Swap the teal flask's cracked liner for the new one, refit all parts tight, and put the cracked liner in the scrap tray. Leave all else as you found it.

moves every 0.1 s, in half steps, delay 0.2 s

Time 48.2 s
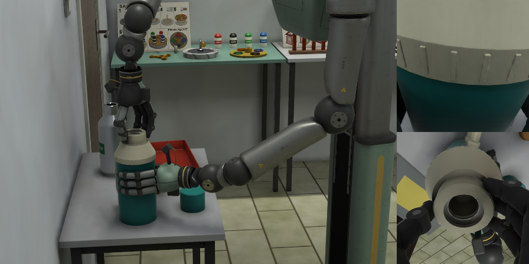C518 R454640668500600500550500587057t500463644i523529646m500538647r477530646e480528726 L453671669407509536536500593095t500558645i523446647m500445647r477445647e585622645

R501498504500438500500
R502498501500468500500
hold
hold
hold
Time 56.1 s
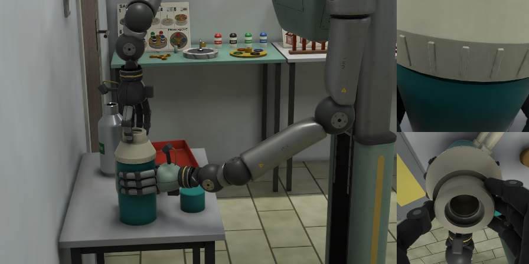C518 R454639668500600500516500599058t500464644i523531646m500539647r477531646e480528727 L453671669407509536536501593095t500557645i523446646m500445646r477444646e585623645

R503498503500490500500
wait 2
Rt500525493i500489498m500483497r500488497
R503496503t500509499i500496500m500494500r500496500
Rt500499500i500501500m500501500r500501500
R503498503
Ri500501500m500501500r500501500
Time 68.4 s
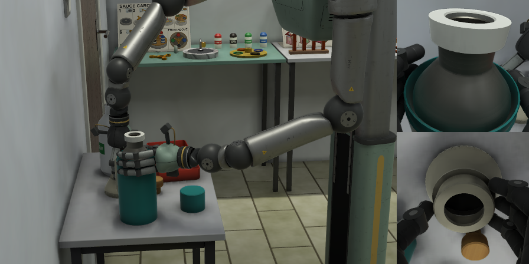C518 R439684716500600500529500596069t500458645i523538646m500544647r477537646e478562755 L453657670407509536536500593096t500558645i523453646m500444646r477442647e591623647

R503418497500510500500i500502500m500500499r500501500 Li500512500
R507404486500514500500m500499500 Li500512500
R511404477500516498500m500498500 Li500512500
R514408466500516498500m500499500 Lt500488501i500501500m500505501r500503501
R518412455500516500500 Lt500474500i500505498m500512501r500511501
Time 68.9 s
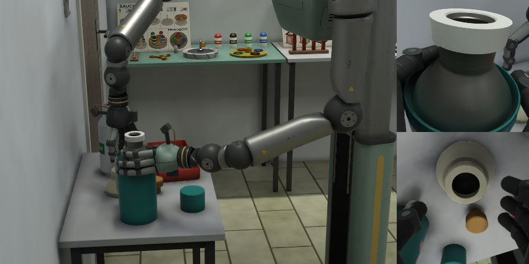C518 R439667714499600500536500593083t500450645i523549646m500550646r477548646e475550762 L453657670407509536536500593102t500563645i523470647m500444646r477440647e591622647

R521416443502518500500 L502498500t500462498i500512496m500518501r500517502
R525424434501518498500 Lt500463497i500518495m500522500r500518501
R527434425500518500500 Lt500467497i500518495m500524500r500519501
R530442421500516500500
R532450418500516500500e504474433
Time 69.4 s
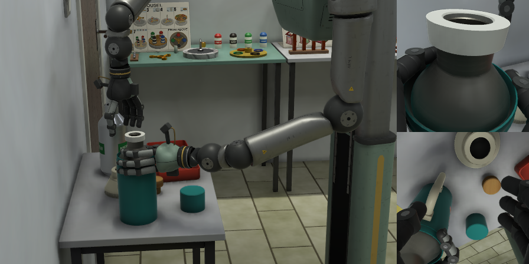C518 R443644701500600500551500586082t500450645i523549646m500549647r477548646e474539759 L453657670407509536536500593091t500553645i523471646m500445646r477443647e591623647

R533454414500518500500e512464421 Le496500499
R531462416500516500500e514472422
R529470423500514500500 Le498504499
R523480441500510500500
R516490463500506500500
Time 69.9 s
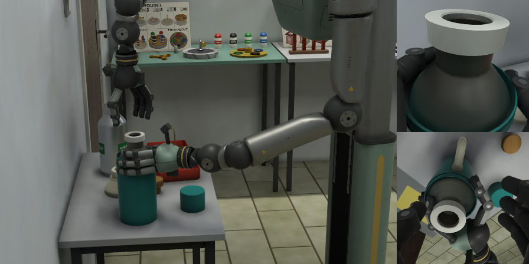C518 R451630678500600500564500577082t500450645i523549646m500549646r477548646e476531741 L453657670407509536536500593091t500553644i523472646m500445646r477443647e591622647

R508494484500504500500
R504498499
hold
hold
R502510501t500502500i500498500m500498500r500498500
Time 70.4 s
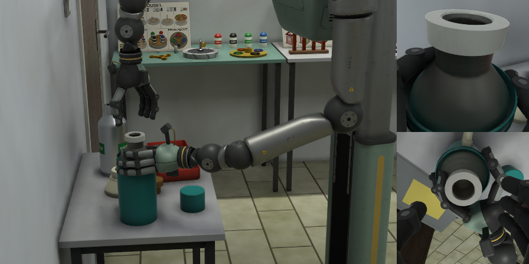C518 R454628669500600501568500573082t500450645i523549646m500549646r477548646e478531733 L453657670407509536536500593091t500553644i523472646m500445646r477443647e591623646

R502524500t500503500
R504540499t500509500i500495500m500496500r500495500
R504546499t500500501i500499500m500499500r500499500
R502540501t500505500i500497500m500497500r500497500
R503528503498500500500t500498500i500501500m500501500r500501500
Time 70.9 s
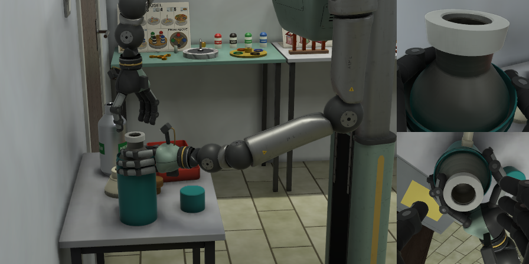C518 R454633668500600501568500573077t500453645i523546646m500547646r477546646e478534732 L453657670407509536536500593091t500553644i523472646m500445646r477443647e591623646

R502514501m500501500
Ri500501500m500501500
R502498501
hold
Rt500502500i500498500m500498500r500498500
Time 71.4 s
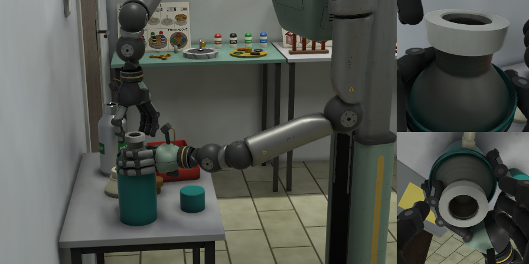C518 R454640668500600500568500573076t500453645i523546646m500546646r477546646e478539731 L453657670407509536536500593091t500553644i523472646m500445646r477442647e591623646

Rt500505500i500494500m500495500r500494500
R502500501t500509500i500491500m500491500r500491500
Rt500511500i500489500m500489500r500489500
Rt500512500i500489500m500489500r500489500
Rt500512500i500489500m500488500r500489500
Rt500512500i500488500m500488500r500488500
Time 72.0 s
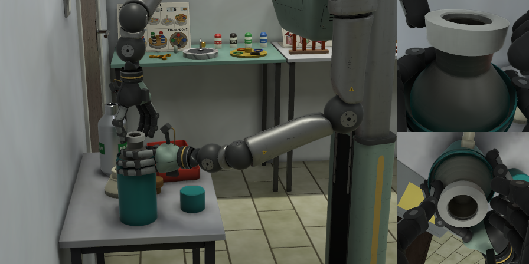C518 R455640668500600500568500573058t500461645i523536646m500536647r477536646e478539731 L453657670407509536536500593091t500553644i523472646m500445646r477442647e591623646

Rt500501500i500492500m500499500r500492500
Rt500512497i500498499m500493498r500498499
Rt500524492i500494497m500486496r500494497
R502498501t500533487i500489496m500481495r500489496
R503490503t500531488m500480495
R503480503t500532488i500487497m500477495r500487497
R503472503t500531488m500476494
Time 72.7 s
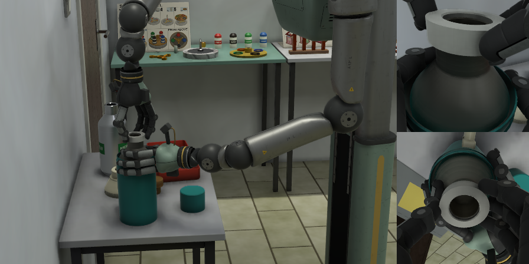C518 R454640668500600500568500573047t500469645i523525645m500534647r477525645e478539731 L453657670407509536536500593091t500553644i523472646m500445646r477443647e591623646

R502466501
R502466501
R502470501
R502482501
hold
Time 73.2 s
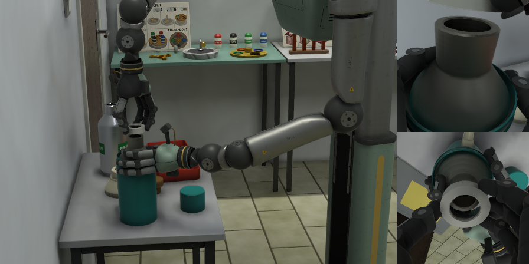C518 R455634668500600500568500573047t500470644i523525646m500534647r477525646e478535732 L453657670407509536536500593091t500553644i523472646m500445646r477442647e591623646

hold
R509488512 Lt500476499i500512497m500518500r500515501
R519482526e494472524 Lt500492501i500504499m500506501r500505501
R537490549e490466544 Lt500501500i500499500m500499500r500500501e496500499
R553506567 Lr500499500
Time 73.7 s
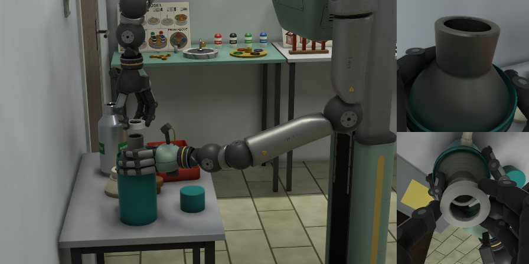C518 R455631669500600500568500573047t500470644i523525646m500534647r477525646e478533734 L453657670407509536536500593091t500553644i523472646m500445646r477442647e591623646

R558526577501500498500
R555542575 Lt500499500i500499500m500500501r500500501
R554560569 Lt500501500i500498500m500498500r500498500
R548568560 Lt500505500i500491500m500494500r500494500
R542578554 Lt500510501i500483500m500491500r500490500
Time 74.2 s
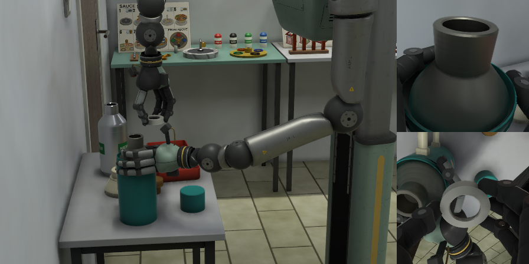C518 R468635686500600501568500573047t500470644i523525646m500534647r477525646e474531750 L453657670407509536536500593097t500556644i523469647m500442646r477439647e591623646

R538586546 Lt500511500i500478499m500490500r500491500
R532590538 Lt500508501i500478500m500490500r500493500
R526594531 Lt500509501i500482500
R520598524 Lt500505501i500484500
R515600519500500500500 Lt500504500i500489500
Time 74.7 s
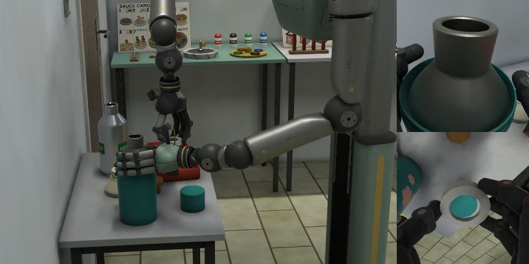C518 R479657700501600501568499573047t500470644i523525646m500534647r477525646e474545759 L453657670407509536536500593120t500567645i523447647m500429646r477428647e591623646

R511602512 Li500493500
R510598506500500500500 L502500500i500497500
R505586505 L502508500m500501500
R502570501 L502520501m500502500
R502550500 L502530501m500502500
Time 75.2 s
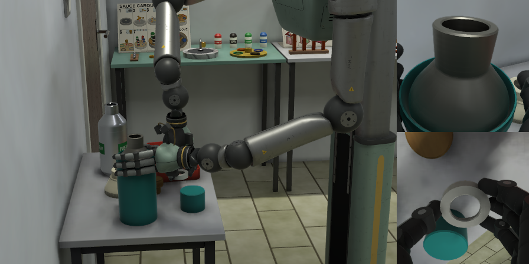C518 R482686704501600502568498573047t500470644i523525646m500534647r477525646e478564757 L453657670407509536536500593126t500572645i523429647m500426646r477426647e591623646

R502530500 L502536500
R502512500 L502538500m500501500
L502538501r500502500
R502498500 L502532501
L502524500r500502500
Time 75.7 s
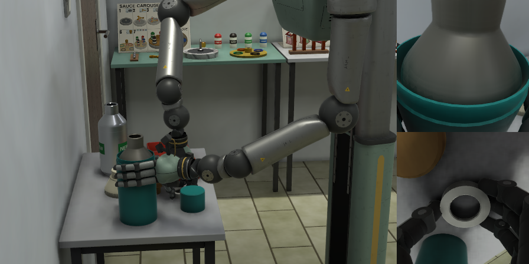C518 R482698705501600502568498573047t500470644i523525646m500534647r477525646e482572754 L453666670407509536536500593126t500573645i523429647m500429647r477426647e588622646

L502512500r500501499
hold
hold
hold
R502502500
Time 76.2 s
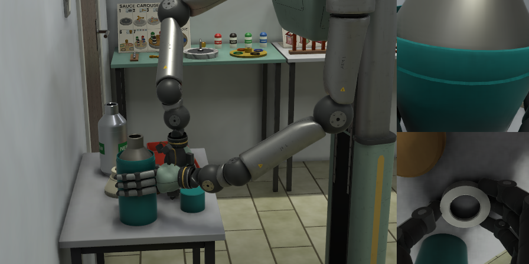C518 R482698705501600501568498573047t500470644i523525646m500534647r477525646e482572754 L453672670407509536536500593126t500573645i523429647m500429647r477429647e585622645

R502506500
R502498500
hold
hold
hold
hold
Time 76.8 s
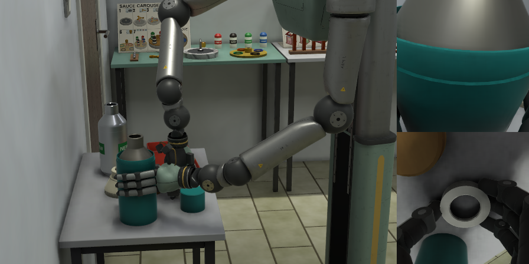C518 R482698704501600502568498573047t500470644i523525646m500534647r477525646e482572754 L453672670407509536536500593126t500573645i523429647m500429647r477429646e585622645

hold
R502498501t500526491i500488497m500479495r500489497 Lt500499500i500501500m500501500r500502500
Rt500511498i500495499m500491499r500495499 Lt500495500i500504500m500504500r500505500
R500496502t500499500i500501500m500500501r500501500 Lt500492500i500507500m500508500r500508500
Rm500501500 Lt500490500i500509500m500510500r500510500
Ri500501500r500501500 Lt500490500i500510500m500510500r500510500
R502498500t500500499i500501500m500501500 Lt500492500i500506500m500510500r500511500
R502496500t500499500i500502500m500502500r500502500 Lt500494500i500496500m500498500r500499500
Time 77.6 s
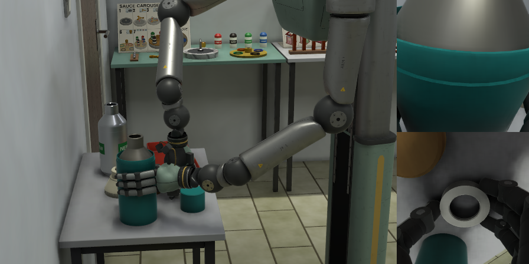C518 R482698705501600501568498573051t500467645i523526646m500535648r477526646e482572754 L453672670407509536536500593110t500565645i523436647m500437647r477438647e585622645

R502492500t500494500i500508500m500506500r500508500 Lt500494500
R502480500t500490500i500515500m500508499r500515500 Lt500500501i500504500m500503500r500505501
R502462500t500488500i500517500m500510499r500517500 Lt500487502i500514501m500513501r500514501
R500438500i500511500m500507499r500511500 Lt500473501i500520501m500520501r500520501
R498418499i500504500m500503500r500505500 Lt500468499i500517500m500518500r500519500
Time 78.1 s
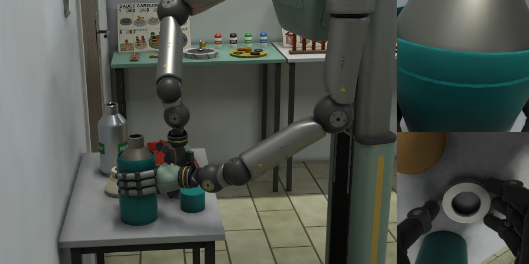C518 R482696705501600501568498573061t500463644i523534646m500541647r477534646e481571755 L453672670407509536536500593099t500558646i523438647m500441647r477441647e585622645

R497406495m500499500r500501500 Lt500466498i500516500m500519500r500521500
R494400491m500498500
R490398486m500497500 Lt500468498
R485404481e487438497
R481404474500502500500e489438490
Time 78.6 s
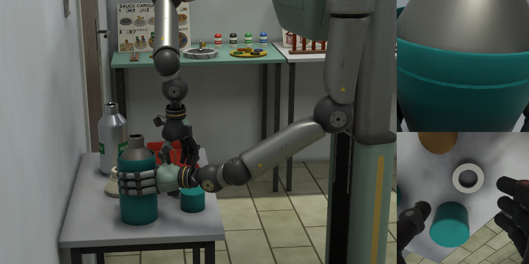C518 R481674703501600501568499573074t500455644i523544646m500546646r477544646e476557760 L453672670407509536536500593093t500556646i523446647m500446647r477445647e585622645

R478406468e492440485
R474410461500500500500
R469416456
R463422449
R459426442
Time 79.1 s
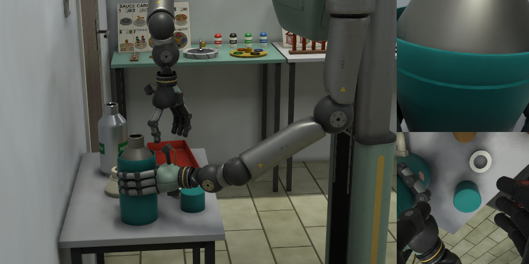C518 R475648695500600501569499573073t500454644i523544646m500544646r477544646e474540758 L453672670407509536536500593093t500556646i523446647m500446647r477445647e585622645

R456436437
R451446434e512458431
R451464432e517464424
R453480433499500502500e519484425
R466498453
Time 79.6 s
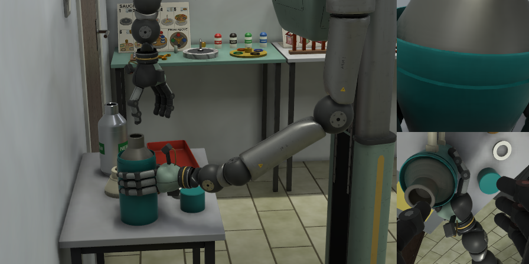C518 R463629680501600501569499573073t500454644i523544646m500544646r477544646e475529745 L453672670407509536536500593093t500556646i523446647m500446647r477445647e585622645

R481510474
R493510489
hold
hold
R501498504
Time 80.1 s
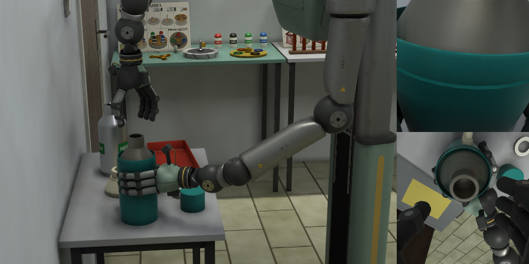C518 R455629668501600500569499573073t500454644i523544646m500544646r477544646e479528731 L453672670407509536536500593093t500556646i523446647m500446647r477445647e585622645

hold
hold
R502514501t500501500
R505530503t500506500i500497500m500497500r500497500
R505546505t500502500i500498500m500499500r500498500
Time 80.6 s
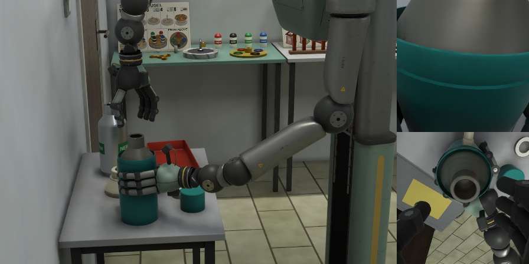C518 R454629668500600500569500573073t500454644i523544646m500544646r477544646e478528732 L453672670407509536536500593093t500556646i523446647m500446647r477445647e585622645

R503554503t500504500i500498500m500498500r500498500
R504546501t500500501m500498500
R504534501i500499500r500499500
R502518501m500499500
hold
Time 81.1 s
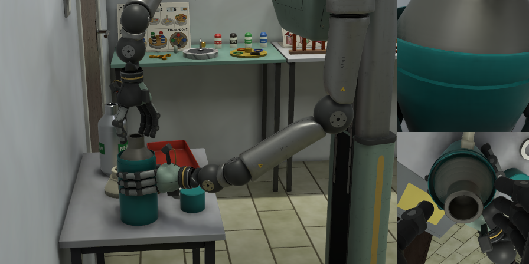C518 R455641669500600500569500573067t500458645i523542646m500542647r477542646e479536730 L453672670407509536536500593093t500556646i523446647m500446647r477445647e585622645

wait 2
R502498501t500503500i500496500m500496500r500496500
Rt500507500i500493500m500493500r500493500
Rt500510500i500490500m500490500r500490500
Rt500512499i500489500m500489500r500489500
Rt500512499i500489500m500489500r500489500
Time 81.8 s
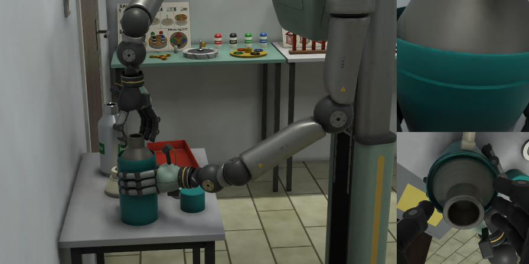C518 R455643669500600500569500573062t500459645i523538646m500538647r477539646e479538730 L453672670407509536536500593093t500556646i523446647m500446647r477445647e585622645

Rt500512500i500488500m500488500r500488500
Rt500512500i500488500m500501500r500488500
Rt500501500i500499500m500499500r500499500
Rt500511496i500498498m500491497r500498498
R505500503t500522491i500494497m500482495r500493497
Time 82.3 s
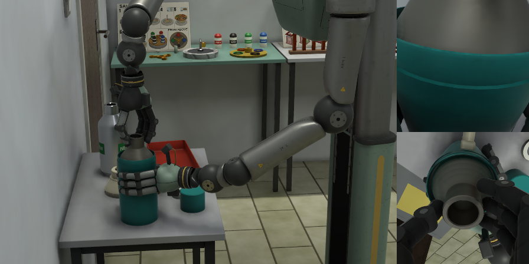C518 R455643669500600500569500573040t500472646i523522647m500529648r477522647e479537730 L453672670407509536536500593093t500556646i523446647m500446647r477445647e585622645

Rt500530486i500488495m500478493r500488495
Rt500528487r500489496
R503492503t500529487i500490497m500475493r500487496
R502478501
R502454501
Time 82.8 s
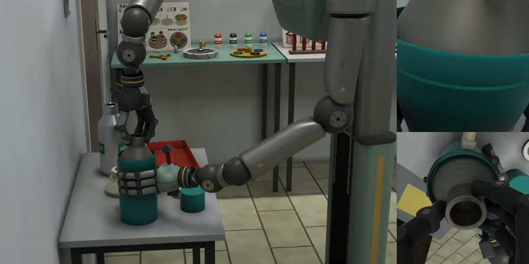C518 R455643669500600500569500573037t500475644i523517644m500530647r477519645e479537730 L453672670407509536536501593093t500556646i523446647m500446647r477445647e585622645

R502428501r500488496
R503408503
R503398503
R502394501e506436507
R500394500e515420501
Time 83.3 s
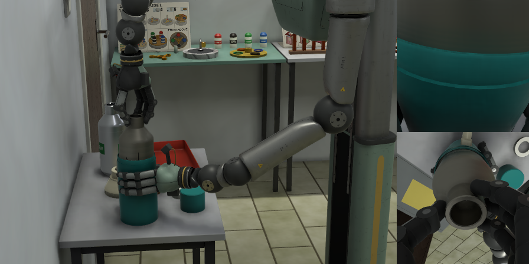C518 R455626669500600500569500573037t500475644i523517645m500530647r477519645e478529733 L453672670407509536536501593093t500556646i523446647m500446647r477445647e585622645

R500394500e518420500
R502394501e524420498
R504404509e523428503
R505418521e522434513
R509442545e513446536
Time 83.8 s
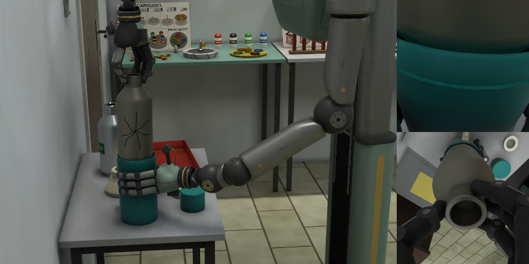C518 R455598669500600500569500573037t500475644i523517645m500530647r477519645e482508735 L453672670407509536536500593093t500556646i523446647m500446647r477445647e585622645

R516468574m500474492
R521494596502500500500
R523510603
R523522602501500498500
R521528596
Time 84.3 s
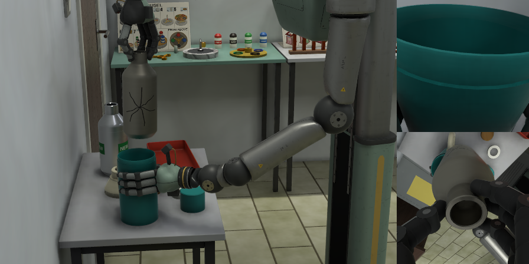C518 R459589686500600500569500573037t500475644i523517645m500530647r477519645e484496750 L453672670407509536536500593093t500556646i523446647m500446647r477445647e585622645

R523534595
R523538595e503516582
R523540593e503528582
R522540591
R522544591502502500500
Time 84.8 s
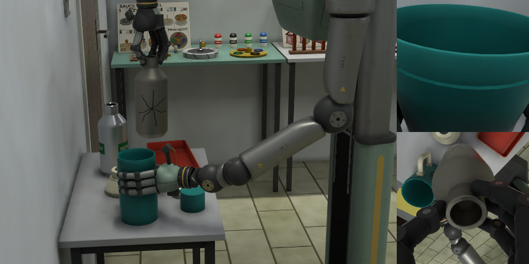C518 R465599713501600501569499573037t500475644i523517645m500530647r477519645e483499775 L453672670407509536536500593093t500556646i523446647m500446647r477445647e585622645

R522546591
R522548589502500500500
R521548587
R521550586502500500500e526536566
R521552586e531546569
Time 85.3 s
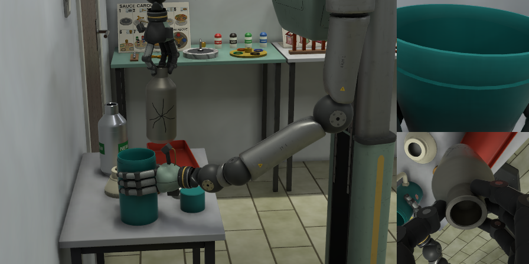C518 R470613738501600501569498572037t500475644i523517645m500530647r477519645e487509798 L453672670407509536536500593093t500556646i523446647m500446647r477445647e584622645

R520554582e535556568
R520556575e538562565
R517552560502500500500e530554546
R511550536e513544521
R506550515e499534502
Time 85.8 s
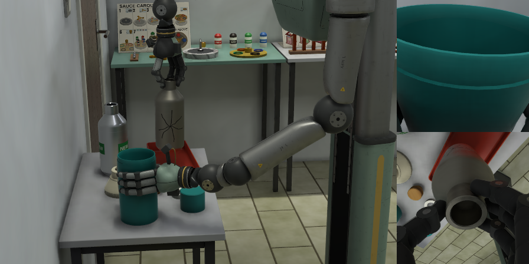C518 R475629760502600502569497572037t500475644i523517645m500530647r477519645e497523817 L453672670407509536536500593093t500556646i523446647m500446647r477445647e585622645

R502554501e493536498
R503548497e493538496
R503536497e495526495
R501518498
hold
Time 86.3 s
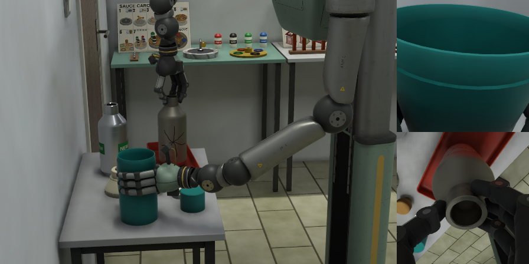C518 R476643764503600503569496572037t500475644i523517645m500530647r477519645e498534820 L453672670407509536536500593093t500556646i523446647m500446647r477445647e584622645

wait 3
R504500499t500515496i500496499m500486497r500494499
Rt500500501i500499500m500499500r500499500
Rt500499500i500501500m500501500r500501500
hold
Rt500500499i500501500m500501500r500501500
R504498499i500502500m500501500r500502500
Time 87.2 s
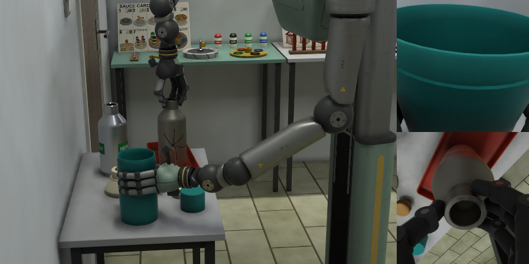C518 R476645763502600503569497572042t500473644i523518645m500531647r477521646e497535819 L453672670407509536536500593093t500556646i523446647m500446647r477445647e585622645

R504496499t500496500i500506500m500505500r500506500
R502492500t500491500i500517501m500507499r500514500
R502480500t500487500i500522501m500509499r500519500 Lt500469498i500517501r500520500
R501464498t500487500i500517501m500510499r500515500
R495456497t500492501m500506500r500508501
R485456496m500502500
